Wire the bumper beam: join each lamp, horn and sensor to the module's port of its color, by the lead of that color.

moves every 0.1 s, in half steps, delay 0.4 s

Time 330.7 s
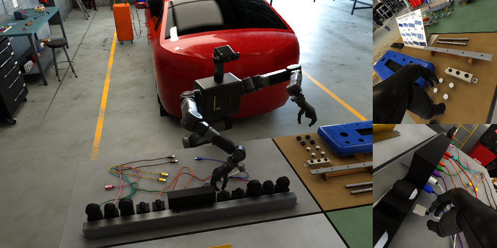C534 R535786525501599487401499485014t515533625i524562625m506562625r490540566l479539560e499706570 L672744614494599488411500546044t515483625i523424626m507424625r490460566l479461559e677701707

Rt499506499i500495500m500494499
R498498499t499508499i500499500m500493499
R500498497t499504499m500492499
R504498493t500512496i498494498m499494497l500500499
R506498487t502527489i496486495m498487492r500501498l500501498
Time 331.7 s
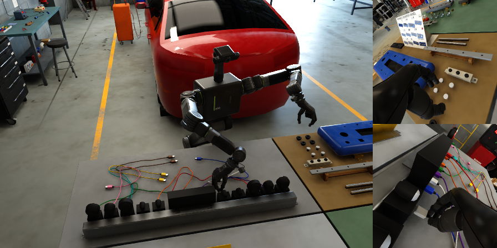C534 R535787523500599487401498485000t514539625i523554626m506552626r490540565l478539558e499707570 L672744614494599488411500546044t515483625i523424626m507424625r490460566l479461559e677701706

Rt506539479i496480491m498482489r500500497l500500498
R503500487t505534483i496482492m498484491l500500498
R502500494t504529487i497485494m499487493r500501498l500501498
R501502498t503524490i497488495m499489494
R503500497t502519493i496492497m499491495r499502500l500501500
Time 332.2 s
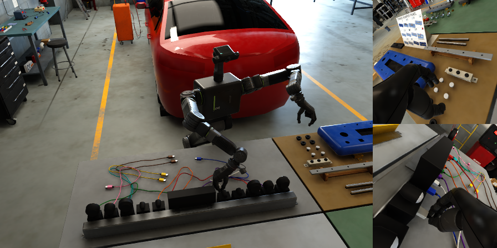C534 R535786521500599488401498485000t514540625i523554626m506551626r490540560l479540555e502708570 L671744614494599488411500546044t515483625i523424626m507424625r490460566l479461559e677701706

Rt502513496i498494498m501494497r499501502l500500502
Rt501511497m499495498r500500503
Rl501499503
Rr500499502
hold
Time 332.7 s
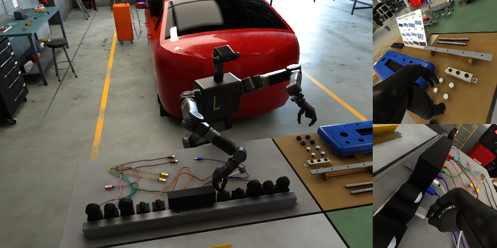C534 R535786522500599487401498485000t514540625i525554626m507551626r490541558l479541553e500707570 L672744614494599488411500546044t515483625i523424626m507424625r490460566l479461559e677701706

Rt501509497i499495498m500498498r500500501l500500501
R499502494t501497499i500506500m500509500r500500502l500500502
Rt501483500i500517500m500521500
Rt500478499i501519500m500524500r500499503l500500502
Rt500481499i501520498r500500502
Ri499509498r500500502l500500501
Rt500497500i499503499
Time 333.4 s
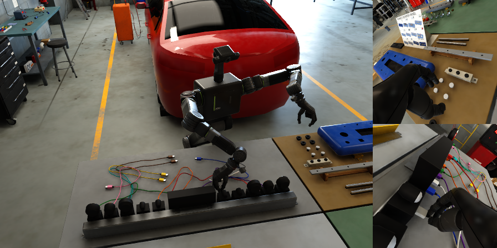C534 R535786522501599487401499485000t515539625i524556627m507553626r490541562l479540557e500707570 L672744614494599488411500546044t515483625i523424626m507424625r490460566l479461559e677701706

Rt500499500l500499501
hold
hold
hold
hold
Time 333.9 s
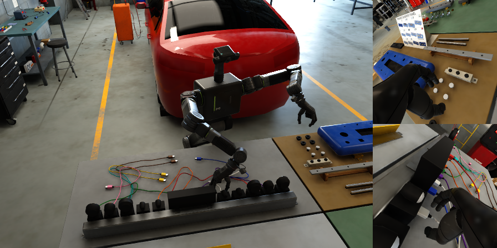C534 R536786521501599487401499485045t515517624i524577625m507577626r490540566l478540559e500707570 L672744613494599488411500546044t515483625i523424626m507424625r490460566l479461559e677701707

hold
R499496502
R498486506
R495468512
R487448525500498500500
R477430541500494500500
R451430550500484500500
R418450549500472500500
R388472545500460500500
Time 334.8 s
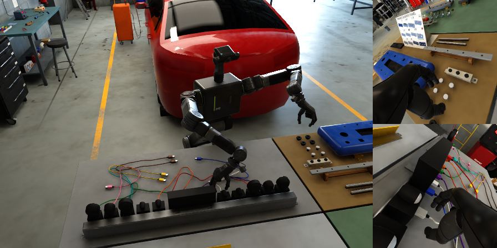C534 R535783522501599487401498485044t515517624i524577625m507577626r490540566l478539560e499705570 L672744613494599488411500546044t515483625i523424626m507424625r490460566l479461559e677701707

R373488540501454498500e334502550
R366496542503450500500e320528569
R365498541502450501500
R372498539500452500500
R386500538500454500500
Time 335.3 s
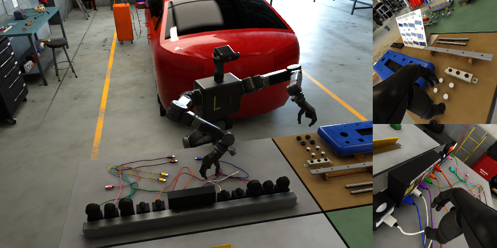C534 R520770533503599486406498466044t515517624i524577625m507577626r490540566l478539560e475693576 L672744614494599488411500546044t515483625i523424626m507424625r490460566l479461559e677701707

R394504537500458500500
R393512536500458500500e402632655
R387522533500456500500e433620668
R379532533500458503500e459588666
R385540532500458503500e480568652
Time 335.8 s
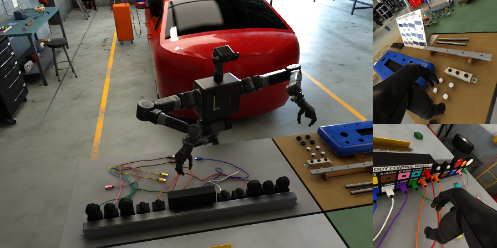C534 R487769543509599489430499429044t515517624i524577625m507577626r490540566l478539560e431707602 L671744614494599488411500546044t515483625i523424626m507424625r490460566l479461559e677701706

R411538525500466503500e493542611
R442526517500476500500e501526571
R471514507500488500500e501512537
R492504501
hold
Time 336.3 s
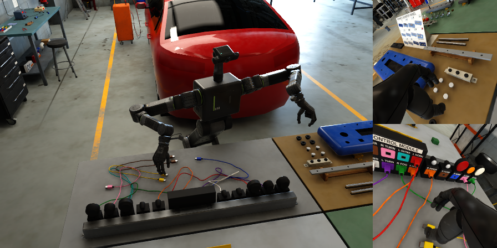C534 R458775553512599494462499408044t515517624i524577625m507577626r490540566l478539560e415734642 L671744614494599488411500546044t515483625i523424626m507424625r490460566l479461559e677701706

hold
hold
hold
hold
R504500498
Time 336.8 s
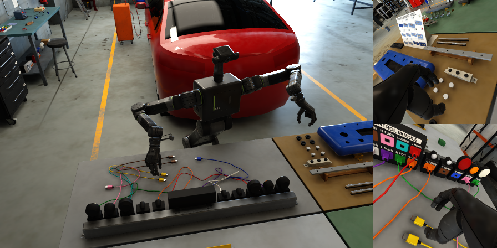C534 R450779555513599495472498404044t515517624i524577625m507577626r490540566l478539560e415738652 L671744614494599488411500546044t515483625i523424626m507424625r490460566l479461559e677701706

R505502497
R505500497
hold
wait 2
R507522498t500505500i500495500m500494500
R511546496500498500500
